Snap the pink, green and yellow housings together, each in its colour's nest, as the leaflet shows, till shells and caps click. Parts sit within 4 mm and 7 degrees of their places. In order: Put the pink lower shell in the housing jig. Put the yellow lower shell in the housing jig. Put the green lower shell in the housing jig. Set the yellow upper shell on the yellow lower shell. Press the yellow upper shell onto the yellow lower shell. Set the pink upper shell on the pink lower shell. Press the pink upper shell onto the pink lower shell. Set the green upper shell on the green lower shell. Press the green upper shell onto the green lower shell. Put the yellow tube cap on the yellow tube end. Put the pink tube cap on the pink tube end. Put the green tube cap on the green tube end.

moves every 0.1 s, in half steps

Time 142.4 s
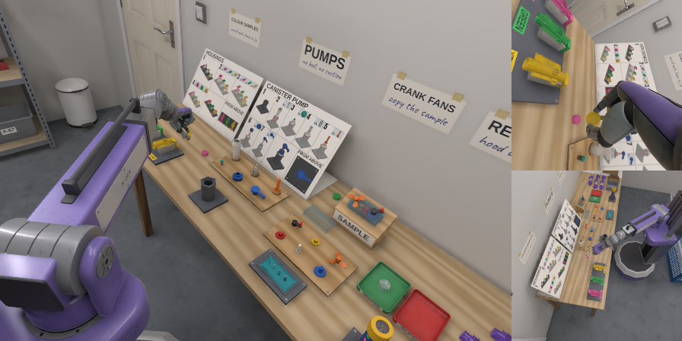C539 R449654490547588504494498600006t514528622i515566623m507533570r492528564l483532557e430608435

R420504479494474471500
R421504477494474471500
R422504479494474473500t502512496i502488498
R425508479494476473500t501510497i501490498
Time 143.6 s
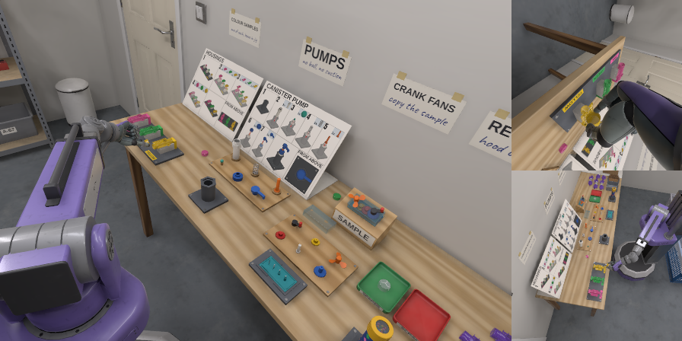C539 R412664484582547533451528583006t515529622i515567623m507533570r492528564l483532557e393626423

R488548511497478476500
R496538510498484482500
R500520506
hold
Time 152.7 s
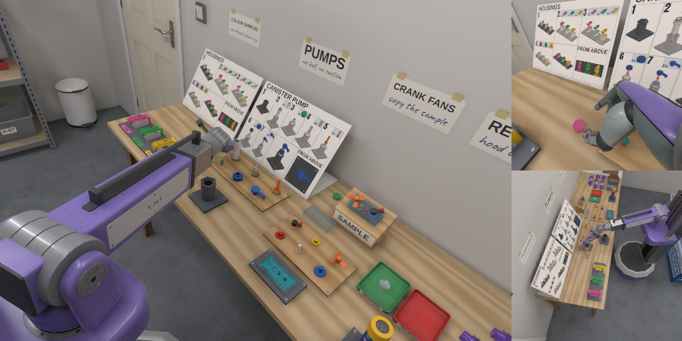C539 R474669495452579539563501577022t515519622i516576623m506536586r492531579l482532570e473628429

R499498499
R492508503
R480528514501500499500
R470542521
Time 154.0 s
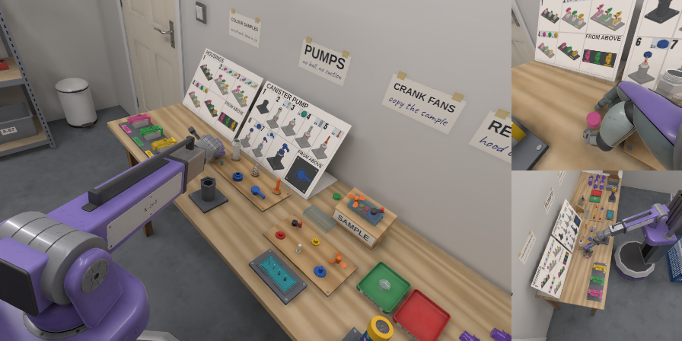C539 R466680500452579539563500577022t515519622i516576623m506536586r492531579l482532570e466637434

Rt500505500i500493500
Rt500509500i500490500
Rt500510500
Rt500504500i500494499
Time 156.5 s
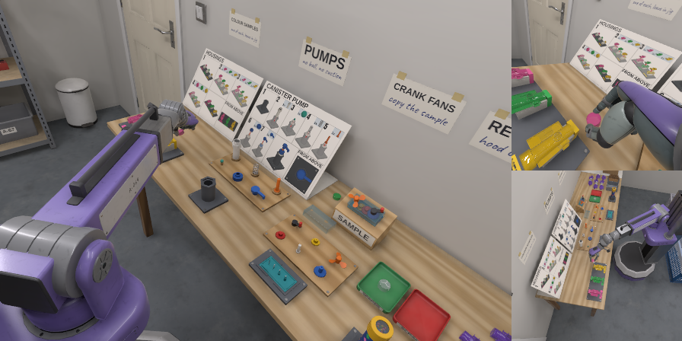C539 R440658504478594525540486590005t515528621i515565623m507532571r492528565l483531556e440615441

R420476514494480468500
R423478514494480468500
R427482513494480468500
R430486512495478469500
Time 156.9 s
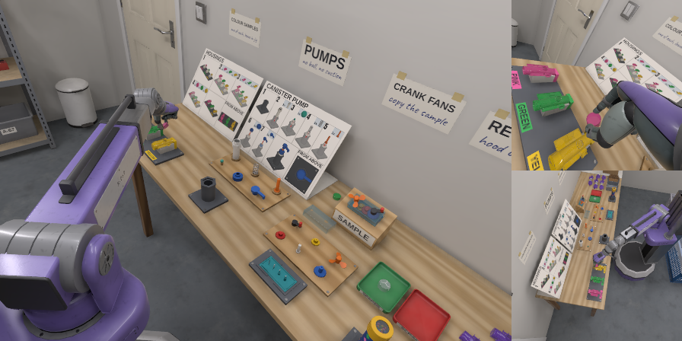C539 R424654507498598519523482596005t515528621i515565623m507532571r492528565l483531556e423610445

R430490512495478469500
R431492511493478469500
R434494511494480468500
R438498509494480468500
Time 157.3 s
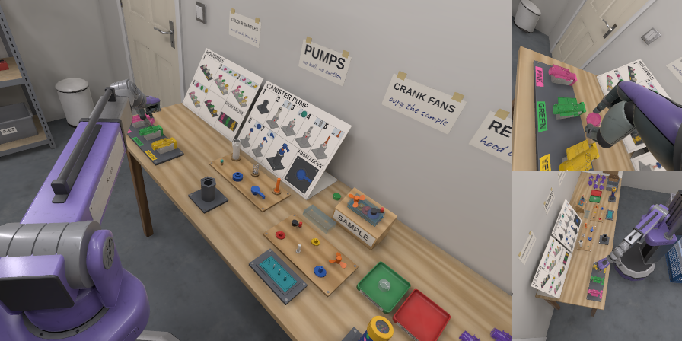C539 R411653510518597516504484599005t515528621i515565623m507532571r492528565l483531556e408608449

R440500508495480469500
R442502507495480469500
R445504507494478468500
R448508507494478468500
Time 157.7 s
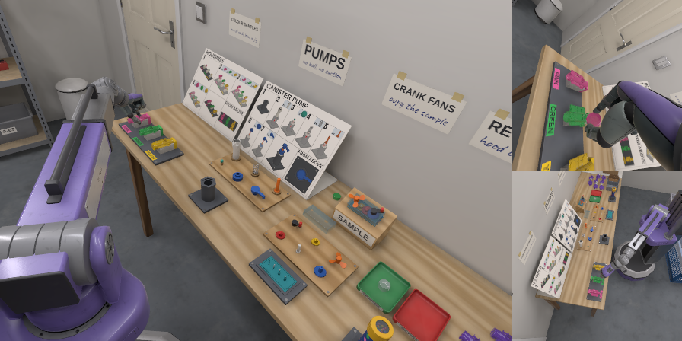C539 R399653512537591516486489598005t515528621i515565623m507532571r492528565l483531556e394610452

R451510507494480468500
R452512508494480468500
R455514508494480468500
R459516509495480469500
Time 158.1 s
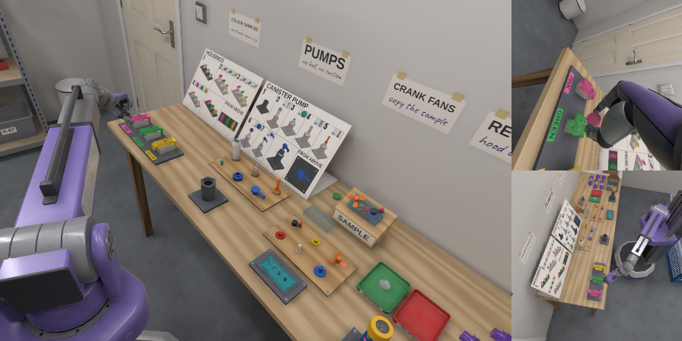C539 R390656514555581519471498596005t515528621i515565623m507532571r492528565l483531556e382613455

R460518512495478469500
R464520513494478468500
R464524516494480468500
R467526519494480468500
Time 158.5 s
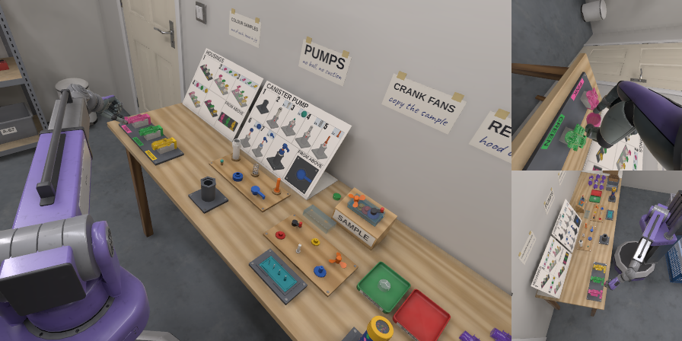C539 R383660517569568525458510590005t515528621i515565623m507532571r492528565l483531556e372619457

R467528522495480469500
R470532524494478468500
R472536531494478468500
R474538535495480469500
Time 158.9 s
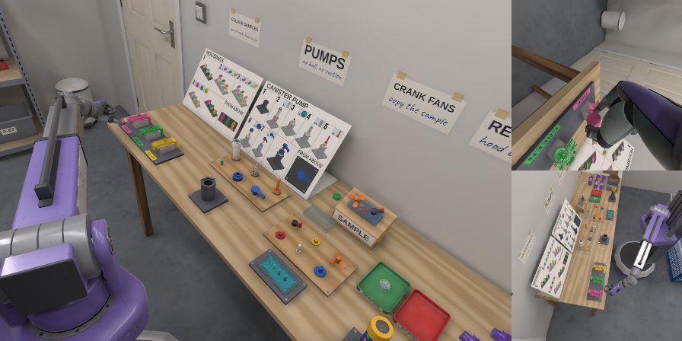C539 R376666523579552534449525582005t515528621i515565623m507532571r492528565l483531556e363627462

R478536537496482472500
R482530532497484476500
R488520522498490485500
R495508509
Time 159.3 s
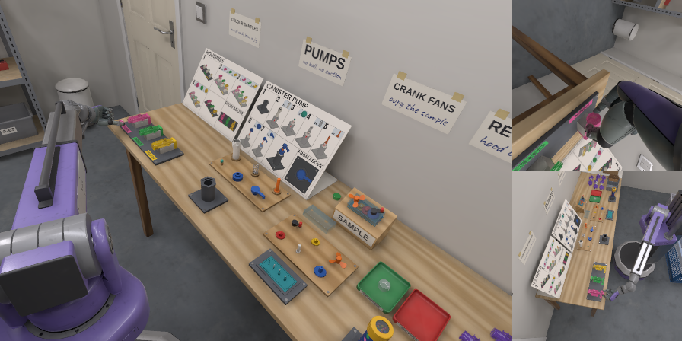C539 R372672530583538541446536576005t515528621i515565623m507532571r492528565l483531556e358636468

hold
hold
hold
hold
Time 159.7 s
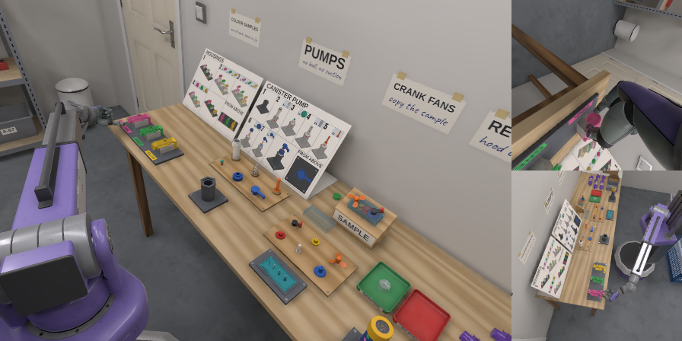C539 R372673530583538541446536576005t515528621i515565623m507532571r492528565l483531556e357636468

R512502511503498497500
R521506519503498494500
R522506517
R516500512
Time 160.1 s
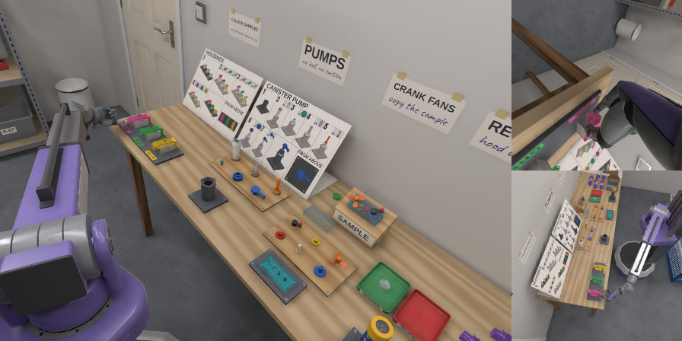C539 R376674534583536542446537576005t515528621i515565623m507532571r492528565l483531556e359638470

R509494505
R504490501
R501490499497500503500
R501490499495500506500
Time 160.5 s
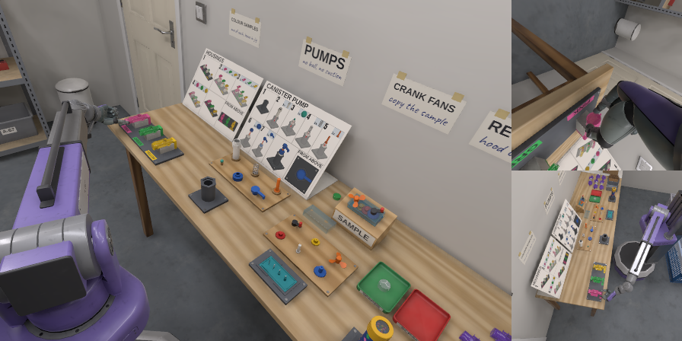C539 R376673534583537542445537575005t515528621i515565623m507532571r492528565l483531556e361637471

R503490500492500512500
R503490500488500516500
R504490501485500516500
R504492501484500518500
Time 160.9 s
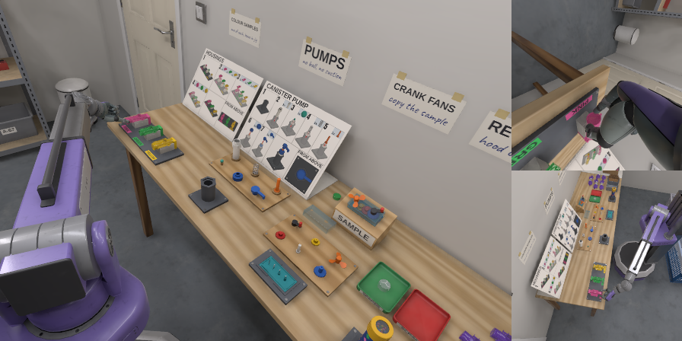C539 R377672534578549538442538572005t515528621i515565623m507532571r492528565l483531556e363631474

R504492501484500518500
R504492501487500518500t501520493i504477494r500501498
R504496501492500512500
hold
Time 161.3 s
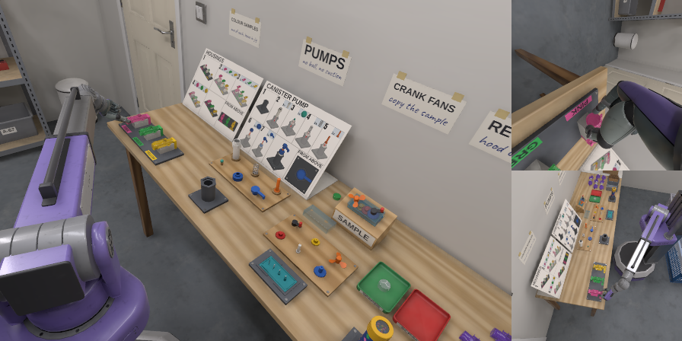C539 R377672535573559534438537569006t514526622i517563622m507532570r492529564l483531556e368626477

R503498500i502480494
hold
Rt504522493i502482495
hold
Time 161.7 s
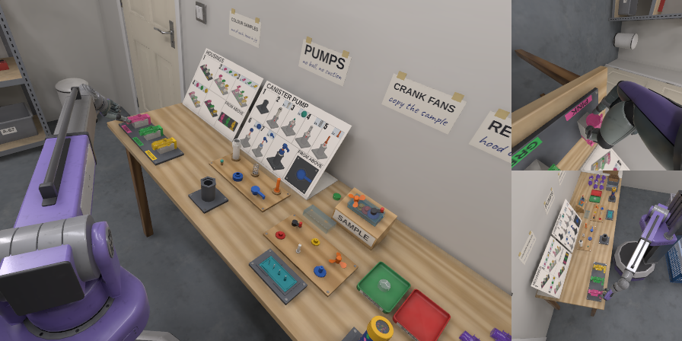C539 R377672535573559534438537569006t514525622i516562622m507532570r492529564l483531556e368626478

hold
R503498500t503522493i502483495
R504500501
R506500503
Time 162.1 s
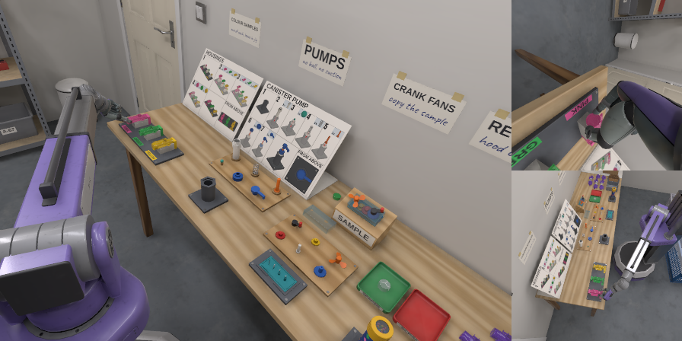C539 R378672535573559534438537569006t514525622i516562622m507532570r492529564l483531556e368626478

R507498504
R507498504
R507498504
R507498504
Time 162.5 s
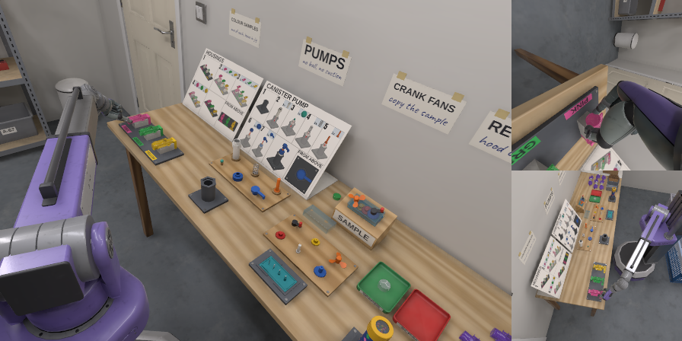C539 R378672536573559534438537569006t516525622i516562622m507532570r492529564l483531556e369626479

Rt503523492
R507498501t502524491
R507498501
Rt500523492i503482495
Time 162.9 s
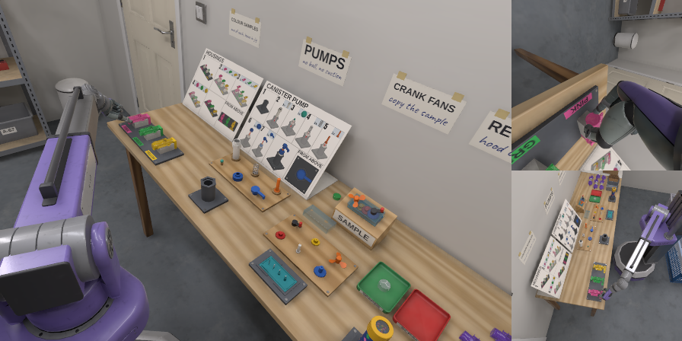C539 R378672536573559534438537569006t517526622i516563622m507532570r492529564l483531556e369626479

hold
hold
R503498500t500511497i501490498r500500499
R501498499t501500500i499500500r500501500
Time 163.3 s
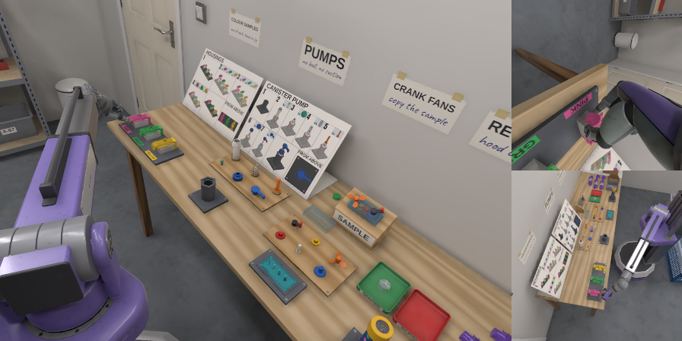C539 R378672536573559534438537569007t517525622i516563622m507532570r493529564l483531556e369626479

Rt500499500r499500500
Ri500501500r500500499
R503498497t499500500i500501500r500500499
Rt500499500i500501500
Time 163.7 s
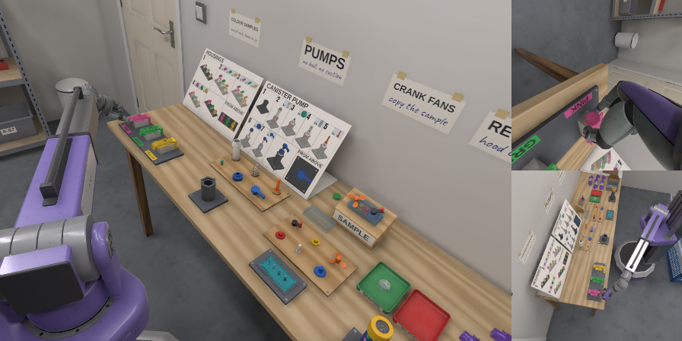C539 R379672536573559534438537569010t517524622i515565623m507532570r493529564l483531556e369626479

Rt500496499i500505500m500500501r500500501l500500501
Rt499494500i500511501m500500506r499500503l500500502
Rt499496500i500509500m500502511r499499506l500500508
Rt499499500i500504500m500501508r499501509l500500508
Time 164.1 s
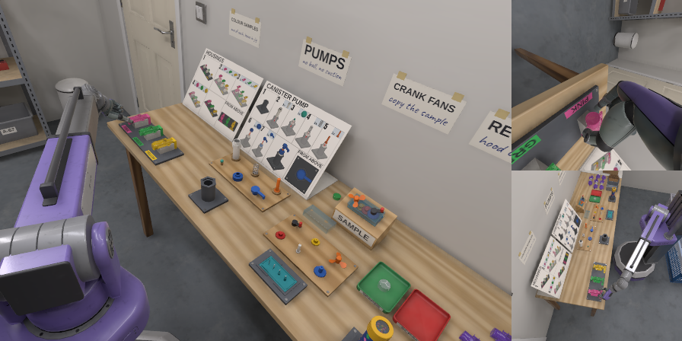C539 R379672536573559534438537569020t516519622i515575623m507533579r492529570l483530561e369626479

Rt499501500l500501509
R492488488t499502500m499501503r500502505
R480472471m499501503r500501503l500502505
R493454456500510506500m500501503r500501502l500501502
